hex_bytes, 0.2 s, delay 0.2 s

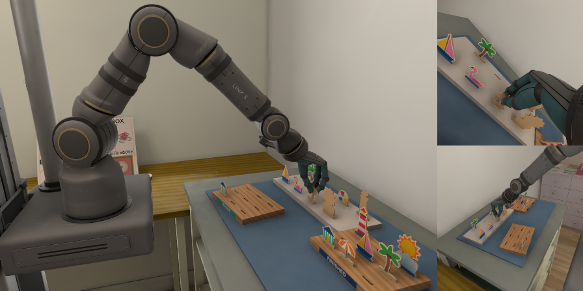R 224 338 748, 7 100 1, 96 -7 28, 0, tips 13 34 105, 18 45 105, 3 45 105. Base. Camera 396, -1 28 96, 100 4 0

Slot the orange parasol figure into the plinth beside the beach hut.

7FB80574A800800800FFF800800800800800800800800800800800800
